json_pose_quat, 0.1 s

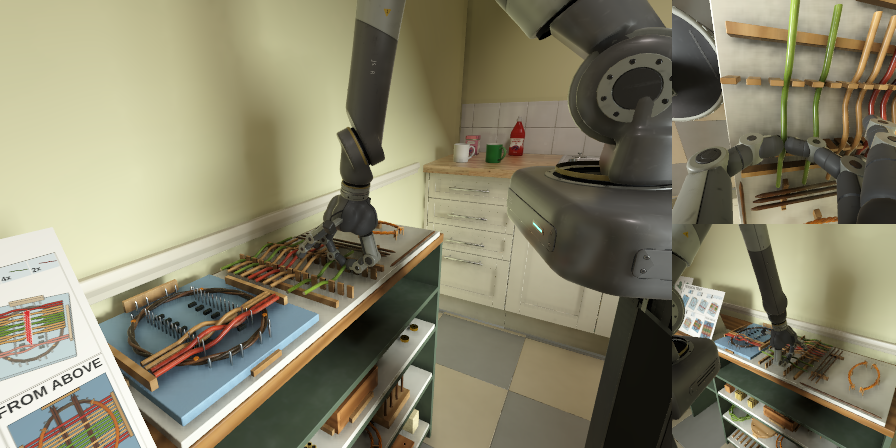R 452 -222 46, 16 -14 -98, 91 -37 20, 1, tips 0 -13 158, 30 108 170, 0 11 160, -30 107 170. Base. Camera 309 518 390, 20 -93 -31, -98 -20 -4
{"arm": {"position": [0.452, -0.222, 0.046], "rotation": [0.105, 0.828, 0.550, 0.027], "gripper": 0.001, "thumb": [0.000, -0.013, 0.158], "index": [0.030, 0.108, 0.170], "middle": [0.000, 0.011, 0.160], "ring": [-0.030, 0.107, 0.170]}, "base": [0.000, 0.000, 0.000]}

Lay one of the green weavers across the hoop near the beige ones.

{"arm": {"position": [0.453, -0.222, 0.066], "gripper": 0.000, "thumb": [0.000, -0.008, 0.155], "index": [0.030, 0.102, 0.173], "middle": [0.000, 0.003, 0.156], "ring": [-0.030, 0.101, 0.173]}}
